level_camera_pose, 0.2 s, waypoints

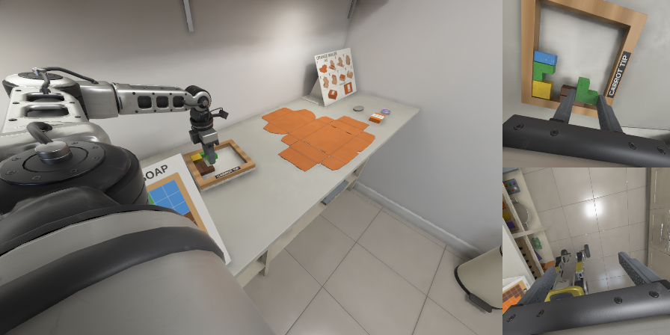R 413 103 -59, 0 100 0, 66 0 -75, 110. L -151 407 509, 1 100 0, 54 -1 -84, 38. Base. Head 49 42. Camera 495, 0 67 74, 100 0 0
R603526235500600500566500425110 L462602377501600500554499416038 B500500500 E500500

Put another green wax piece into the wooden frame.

R603525235500600500566500425110 L462602377501600500554499416000 B520500500
